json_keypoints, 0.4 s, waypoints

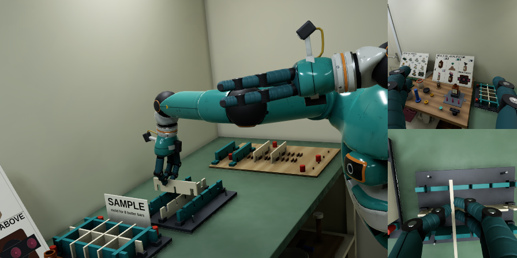R 513 -432 910, 10 -18 -98, -77 -64 4, 0, tips 0 -8 145, 12 8 146, -12 8 146. L 512 169 1260, 86 -50 -7, -51 -86 -8, 126, tips 0 75 145, 12 -74 147, -12 -74 147. Base. Camera 789 851 1394, -27 -93 -25, -94 31 -11
{"right": {"points": [501.1, -410.0, 1027.5, 520.3, -425.3, 909.7, 504.9, -438.0, 910.5], "thumb": [0.0, -7.7, 144.9], "index": [11.5, 8.0, 146.3], "middle": [-11.5, 8.2, 146.1]}, "left": {"points": [408.6, 229.7, 1268.3, 475.0, 106.7, 1254.0, 549.0, 232.1, 1266.1], "thumb": [0.0, 75.1, 145.4], "index": [11.5, -74.1, 146.5], "middle": [-11.5, -74.1, 146.5]}, "base": [0.0, 0.0, 0.000]}

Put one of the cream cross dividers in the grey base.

{"right": {"points": [503.8, -408.6, 1019.5, 523.0, -423.9, 901.6, 507.6, -436.6, 902.5], "thumb": [0.0, 15.8, 130.9], "index": [11.5, -10.2, 136.7], "middle": [-11.5, -10.4, 136.4]}, "left": {"points": [408.4, 229.6, 1268.4, 474.9, 106.7, 1254.2, 548.9, 232.0, 1266.3]}}
